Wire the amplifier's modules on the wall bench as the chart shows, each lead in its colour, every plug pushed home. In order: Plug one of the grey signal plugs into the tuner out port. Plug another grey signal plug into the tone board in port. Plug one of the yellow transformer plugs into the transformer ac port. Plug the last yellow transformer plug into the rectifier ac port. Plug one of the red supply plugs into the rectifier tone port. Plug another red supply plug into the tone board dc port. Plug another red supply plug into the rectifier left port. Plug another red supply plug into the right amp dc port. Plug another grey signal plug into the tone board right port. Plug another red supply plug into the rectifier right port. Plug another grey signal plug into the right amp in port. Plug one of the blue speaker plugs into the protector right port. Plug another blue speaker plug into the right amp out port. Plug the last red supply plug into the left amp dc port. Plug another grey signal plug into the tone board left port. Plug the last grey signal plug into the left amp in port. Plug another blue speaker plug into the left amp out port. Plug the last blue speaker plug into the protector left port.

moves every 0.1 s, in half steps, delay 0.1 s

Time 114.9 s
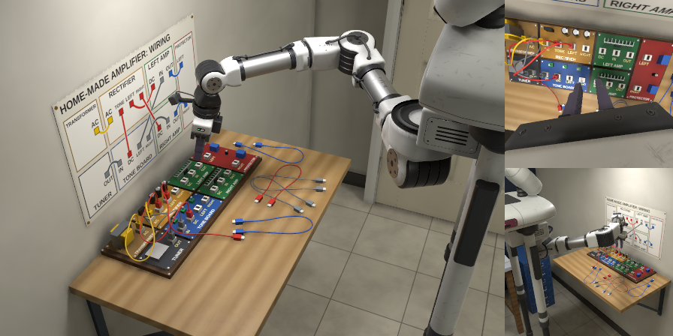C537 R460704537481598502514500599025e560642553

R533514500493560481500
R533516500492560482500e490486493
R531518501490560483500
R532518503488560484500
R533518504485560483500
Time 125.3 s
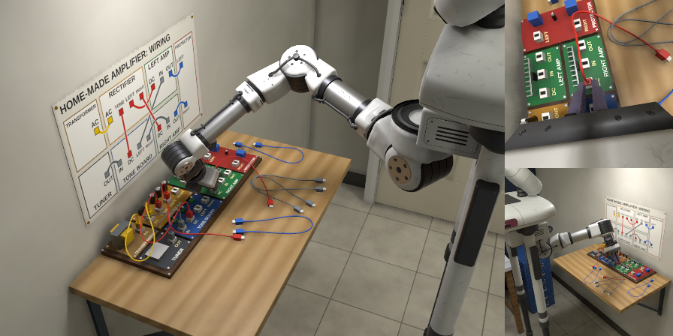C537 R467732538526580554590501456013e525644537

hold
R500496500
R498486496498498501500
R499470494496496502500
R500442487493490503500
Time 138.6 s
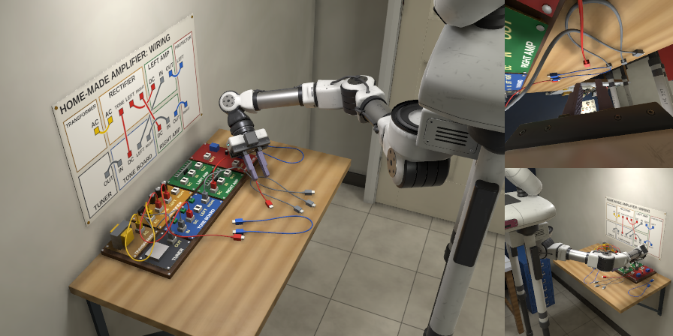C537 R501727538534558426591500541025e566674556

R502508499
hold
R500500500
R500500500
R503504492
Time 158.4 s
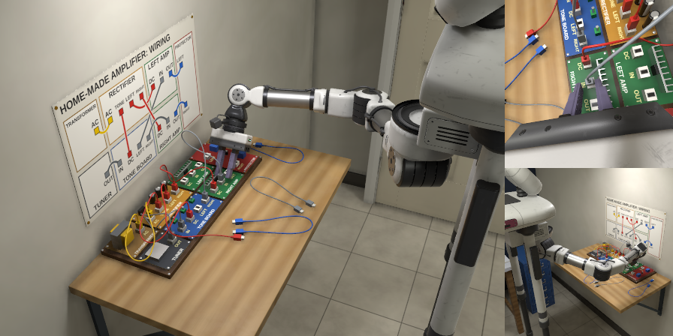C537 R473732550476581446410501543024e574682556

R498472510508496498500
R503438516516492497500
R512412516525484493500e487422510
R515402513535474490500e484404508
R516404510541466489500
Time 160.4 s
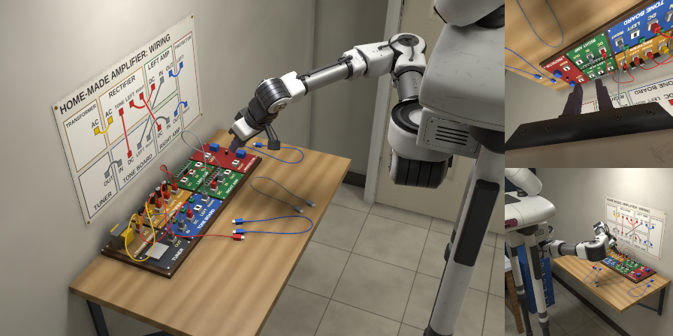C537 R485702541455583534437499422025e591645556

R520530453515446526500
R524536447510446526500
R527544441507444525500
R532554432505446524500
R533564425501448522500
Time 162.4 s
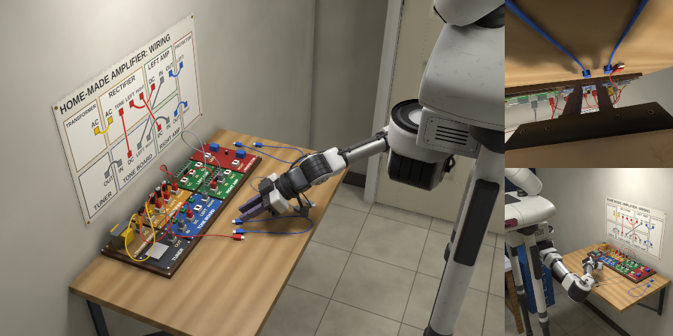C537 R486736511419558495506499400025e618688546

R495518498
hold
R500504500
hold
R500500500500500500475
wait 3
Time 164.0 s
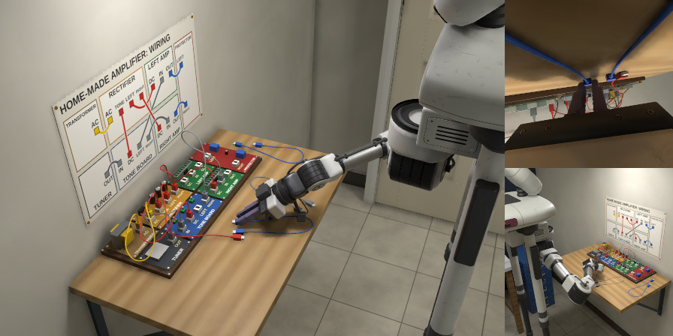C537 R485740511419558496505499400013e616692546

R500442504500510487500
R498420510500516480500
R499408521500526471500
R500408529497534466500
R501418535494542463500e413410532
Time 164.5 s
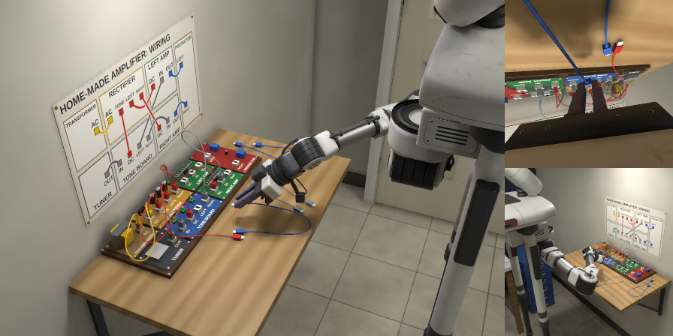C537 R485724514428569504493499400013e607679553

R502430541491546462500e415418522
R503444545489550463500
R505454544486550465500
R508458545483550468500
R510464546481550469500
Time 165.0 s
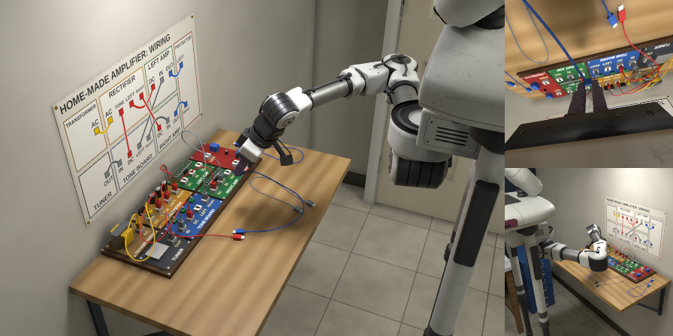C537 R486706524459589521454499411013e587658558

R511468548478550471500
R511470548477550473500
R511472548474550477500e481482498
R511474548472550478500e488486499
R512480550469550481500e493494499
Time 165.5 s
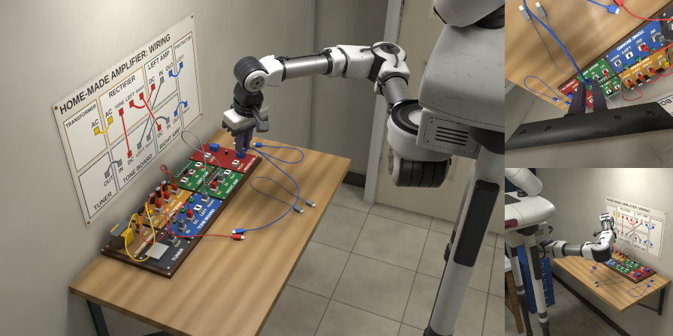C537 R489698535490599512420499441013e579651557

R510488550468550484500e498506501
R508496554468550488500e501514502
R503504554467550491500e499520503
R498514556466550494500
R492528559467550496500
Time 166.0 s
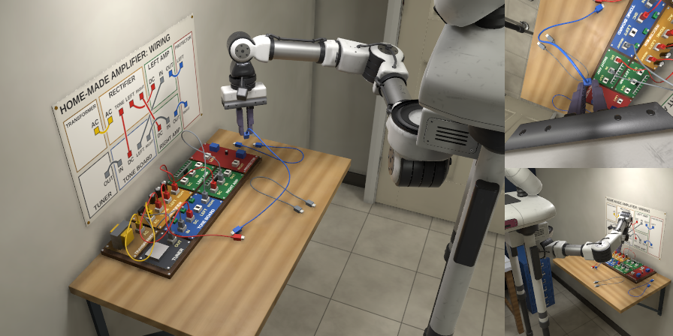C537 R491695549502599484402499482013e578652558

R483548563467550500500
R475564565467548504500
R470580563469546505500e488564499
R469590556472540506500e489564494
R476590542477532508500e489564494
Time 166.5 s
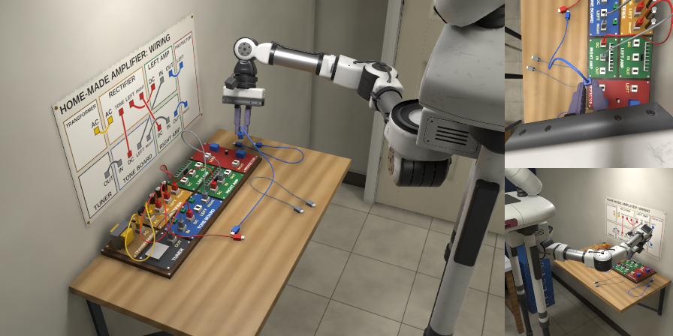C537 R487708565489589456403500526013e576667558

R482580528484522508500e494558492
R489560514490514507500e499542494
R495538504495508504500e501526497
R498518501e504512498
R500506500500500500500e500500500
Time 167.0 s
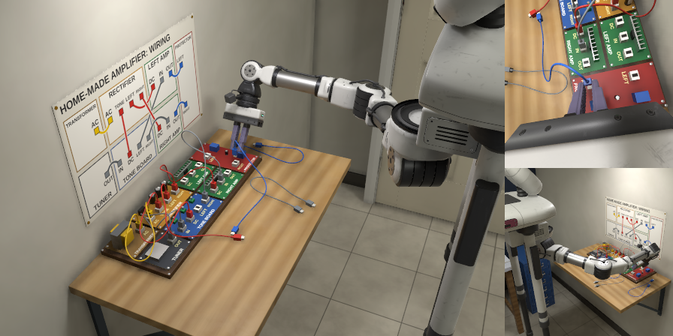C537 R482726571475581447410500543013e575679557

Re498496501
hold
hold
R499506498498500501500
R501512497
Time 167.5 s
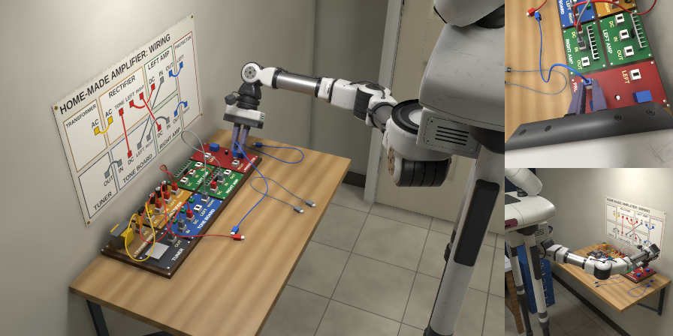C537 R482727571475581447410500543013e575679557

R501514497
R500512500
R500514500
R500514500
R500514500
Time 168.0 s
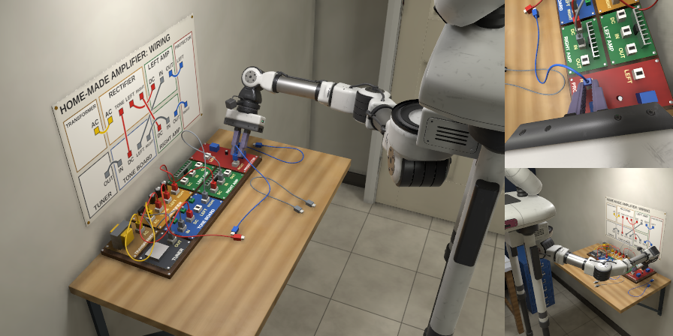C537 R483730571474581447410500543013e575681556

R500514500
R500514500
hold
hold
R500516500
R500522500
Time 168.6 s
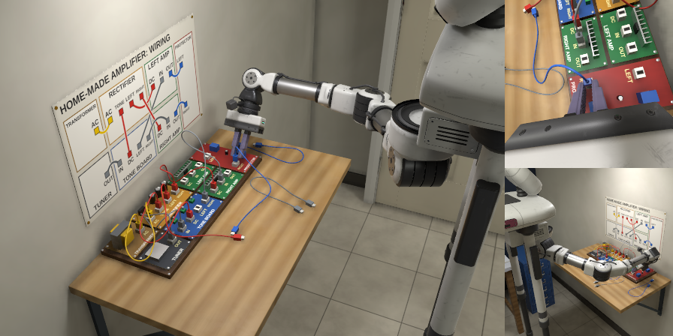C537 R483731571474580446410500543013e574682556

R500526500
R500522500
hold
hold
R500526500
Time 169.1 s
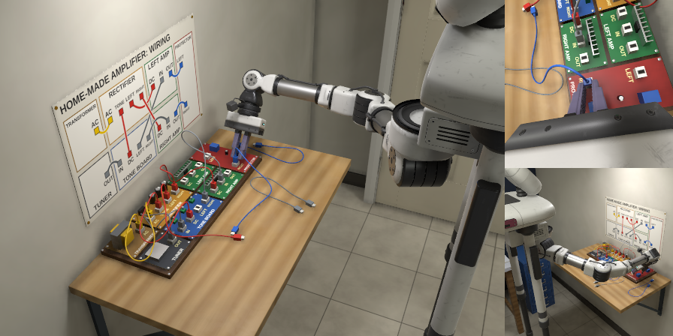C537 R483732571473580445410500543013e574683556

R500528500
R500530500
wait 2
R500516500
R500504500505500496512
R500500500
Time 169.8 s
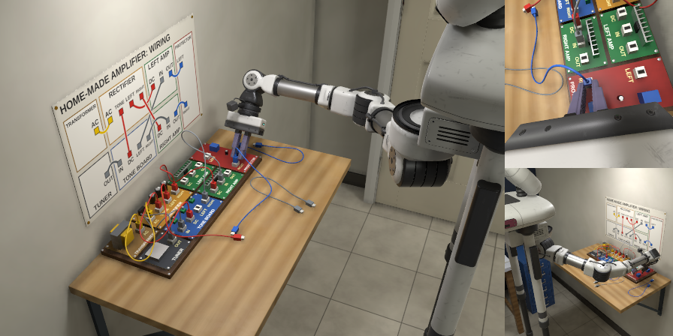C537 R483732571473579445410500543013e574684556

hold
hold
R500498500
R502486504502502499500
R505470506504506498500e514474507
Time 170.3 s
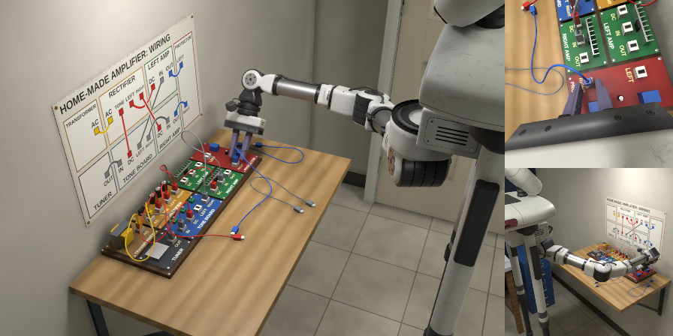C537 R483732571475581447410500543025e574683556

R511438510507516497500
R514414511510526493500
R520398510513540490500e559440508
R521398503515550489500e564430505
R522410496514556487500
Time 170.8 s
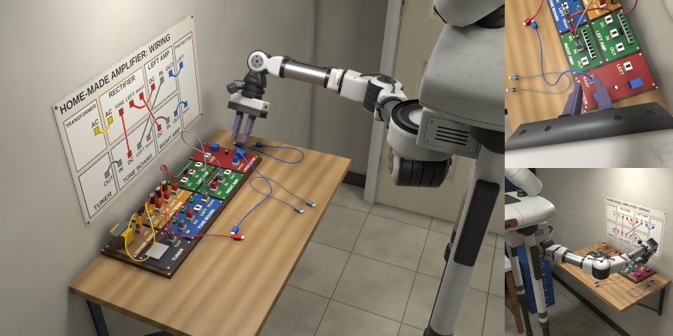C537 R485715574470586458420501559025e583673558

R520426491513558485500
R519446484510560484500e543430493
R518456481509560482500e533428491
R516466477507560481500e517428490
R513472476505560482500e504432489
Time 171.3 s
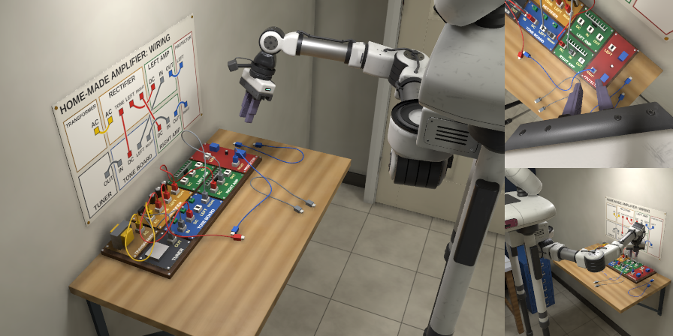C537 R491697571467593486460500592025e596654557

R514480474502560481500e497436488
R513482472500560480500e486438489
R512488468498560481500e480444490
R510492469498560481500e473448489
R507496468495560480500e465474496
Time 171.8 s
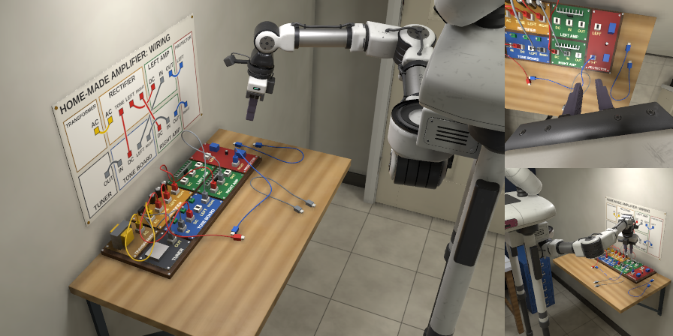C537 R494691564481598502513500599025e595638554

R506498466491560480500e460496503
R504502465489560481500
R504504465487558482500
R501504464485558483500
R500506462483558482500e468490497
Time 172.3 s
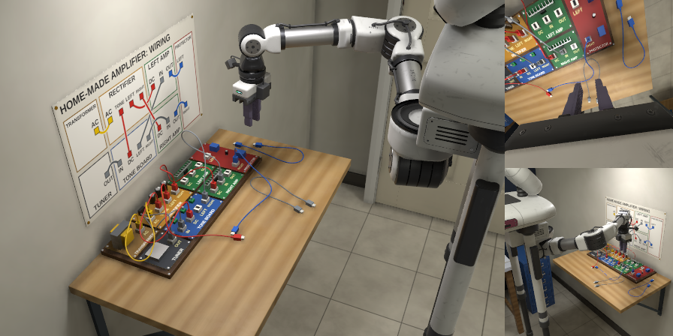C537 R495691555499600500562500578025e586633553

R497510461481558482500e471494498
R495512460478556486500e476500500
R491516458474556488500
R490518456473556489500
R488520455470556492500
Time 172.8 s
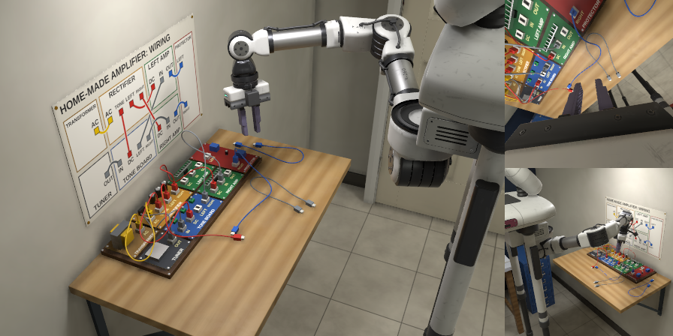C537 R495694545508598480593500537025e579633553

R487522453469554495500
R485528450466552498500e522534510
R484534446465550501500
R483540440460548505500
R484548432458544509500
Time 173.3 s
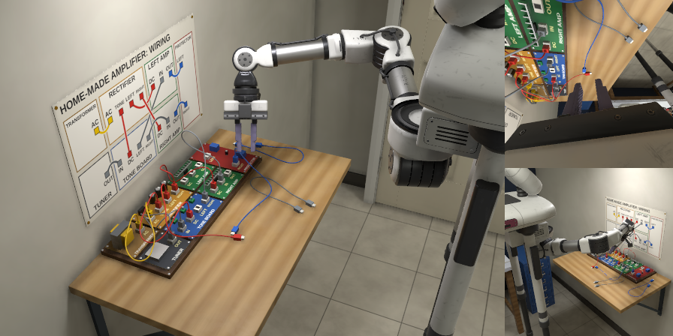C537 R491701532496587451600499490025e583642556

R487566429457536511500
R490582432458526513500
R492594446466516512500e523608498
R495592465476506509500e508590494
R497572479486502507500
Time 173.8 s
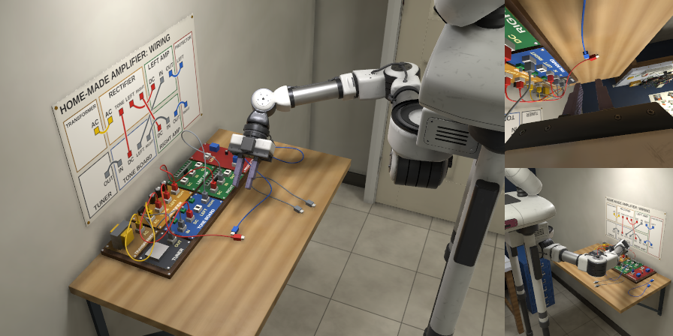C537 R487719515472564428593498463025e593667557

R498548490
R499522498498500501500
R500508500
hold
hold
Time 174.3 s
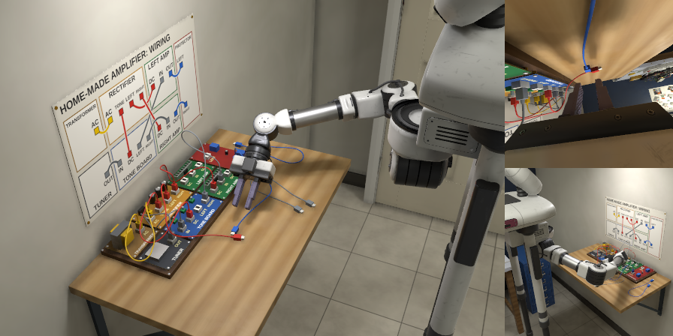C537 R487730513470557424593499462025e593677556

R497502493
R493506481501502502500
R488518464
R483528455
R484534461
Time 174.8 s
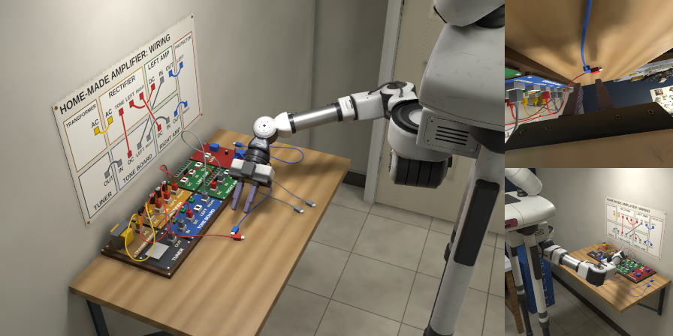C537 R486732509469557424592499461025e592678556

R488532475e485508500
R494526487e491506500
R497518495
R500510500
hold
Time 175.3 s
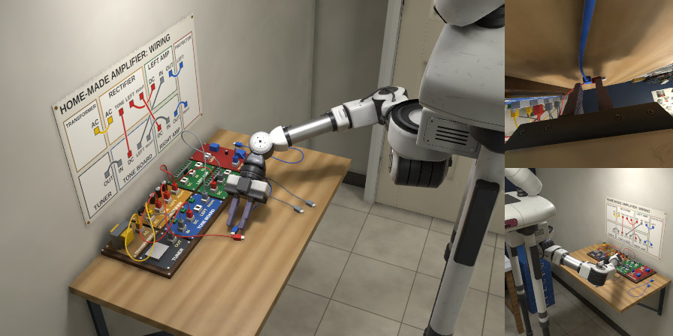C537 R483739503469557424592499461025e588682556

hold
R500500500500502500475
hold
hold
hold
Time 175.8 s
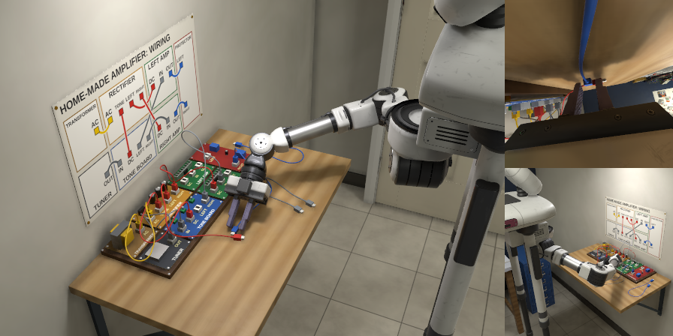C537 R483739503468557425592499461025e588682556

hold
hold
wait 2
R500486500504496498500
R500468500505492497500
R500442504514484496500
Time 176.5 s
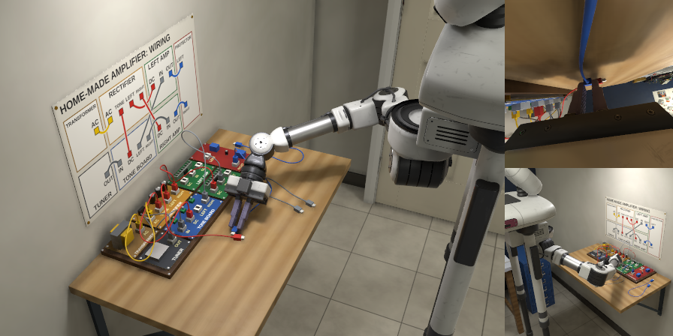C537 R483739503469558425592499461013e588681556

R500422509520476495500
R497414517528462494500e438404509
R496422524530452493500
R495436527531446495500
R497450530530446499500e426434488
